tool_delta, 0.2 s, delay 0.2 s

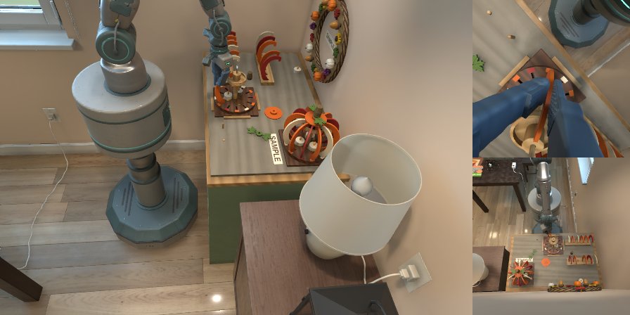R -26 776 1023, -1 100 1, -58 -1 81, 5. Base. Camera 1755, 5 77 63, 100 -6 0

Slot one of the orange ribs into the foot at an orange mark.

R500500509500500500495 B500500500
